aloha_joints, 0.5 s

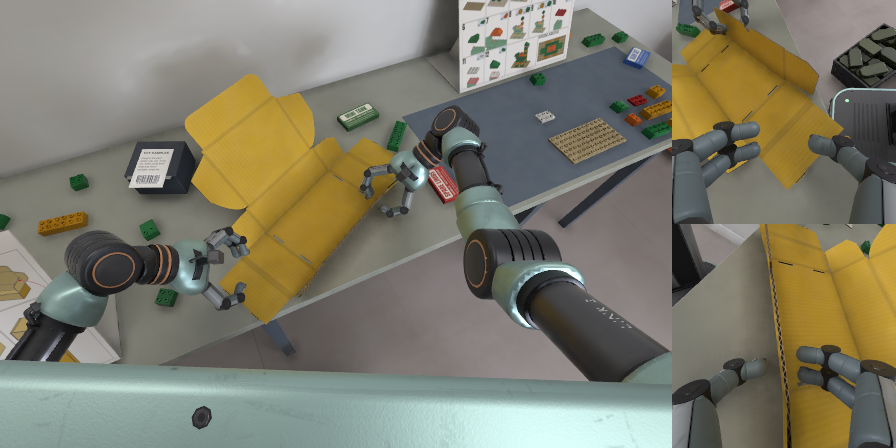R joints 41 -2 44 39 -102 -52, 551 -69 37, -29 63 -72, 61 70 37, 27, tips 0 -24 129, 12 20 131, -12 21 131. L joints -25 37 135 57 -71 26, 351 183 100, 29 -55 -79, -96 -12 -27, 46, tips 0 32 129, 12 -31 131, -12 -31 131. Torso joints 678. Base. Head 2 60. Camera 121 4 682, 50 2 -87, 3 -100 0
[-0.431, 0.647, 2.351, 0.990, -1.245, 0.461, 0.36, 0.000, 0.032, 0.129, 0.012, -0.031, 0.131, -0.012, -0.031, 0.131, 0.716, -0.036, 0.769, 0.680, -1.777, -0.914, 0.22, 0.000, -0.024, 0.129, 0.012, 0.020, 0.131, -0.012, 0.021, 0.131, 0.678, 0.000, 0.000, 0.000, 0.034, 1.047]

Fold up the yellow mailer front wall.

[-0.433, 0.644, 2.351, 0.987, -1.243, 0.460, 0.37, 0.000, 0.032, 0.129, 0.012, -0.031, 0.131, -0.012, -0.031, 0.131, 0.716, -0.036, 0.769, 0.680, -1.777, -0.914, 0.10, 0.000, -0.017, 0.130, 0.012, 0.011, 0.131, -0.012, 0.011, 0.131, 0.678, 0.000, 0.000, 0.000, 0.033, 1.047]
